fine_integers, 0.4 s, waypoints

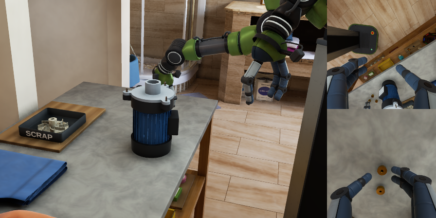R 246 -525 47, 0 0 -100, -22 98 0, 43, tips 0 -30 145, 12 30 146, -12 29 147. L 305 26 284, 0 0 -100, 100 2 0, 63, tips 0 41 145, 12 -39 146, -12 -40 146. Base. Camera 951 617 588, -49 -78 -38, -86 52 4
24588,-52517,4719,3432,-31212,2,4271,0,-3043,14536,1151,2961,14632,-1152,2915,14685,30470,2638,28388,-22045,-22381,-40,6325,0,4088,14510,1151,-3945,14634,-1152,-3950,14629,0,0,0

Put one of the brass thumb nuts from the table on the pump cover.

24588,-52517,1919,3399,-31213,-90,2581,0,-2129,14593,1151,2068,14690,-1151,2055,14681,30408,2619,28415,-22139,-22338,-29,6410,0,4111,14511,1152,-3978,14637,-1151,-3983,14632,1,0,0
